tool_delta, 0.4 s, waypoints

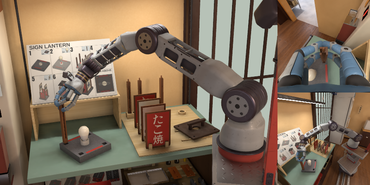R -376 593 1417, -58 63 -51, -66 -1 75, 0, tips 19 -7 143, 18 3 141, -18 14 145, -18 -13 145. Base. Camera 1621, -1 36 93, 100 3 0

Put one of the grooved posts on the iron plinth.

R481500515500500500500t500515492i500481489m500468482r500531483
